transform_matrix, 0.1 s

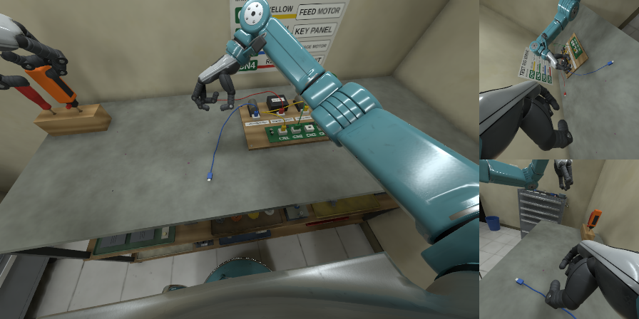R 544 2 956, -47 9 -88, 19 98 0, 16, tips 17 25 107, 17 68 108, 7 44 74. L 503 289 1092, 34 16 -93, -43 90 0, 14, tips 17 -26 106, 18 -67 108, 6 -44 74. Base. Camera 181 -11 1250, 56 -8 -83, -15 -99 0
right matrix: -0.862 0.186 -0.471 0.544 0.165 0.983 0.086 0.002 0.478 -0.004 -0.878 0.956; gripper: 0.016; thumb: 0.017 0.025 0.107; index: 0.017 0.068 0.108; middle: 0.007 0.044 0.074
left matrix: -0.838 -0.429 0.337 0.503 -0.398 0.903 0.162 0.289 -0.374 0.002 -0.927 1.092; gripper: 0.014; thumb: 0.017 -0.026 0.106; index: 0.018 -0.067 0.108; middle: 0.006 -0.044 0.074
base: 0.000 0.000 0.000

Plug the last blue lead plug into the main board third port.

right matrix: -0.774 0.211 -0.597 0.516 0.169 0.978 0.127 0.022 0.610 -0.003 -0.792 0.928; index: 0.017 0.069 0.108; middle: 0.007 0.044 0.073
left matrix: -0.838 -0.429 0.337 0.502 -0.398 0.903 0.162 0.289 -0.374 0.002 -0.927 1.092; gripper: 0.015; thumb: 0.016 -0.026 0.107; index: 0.018 -0.068 0.108
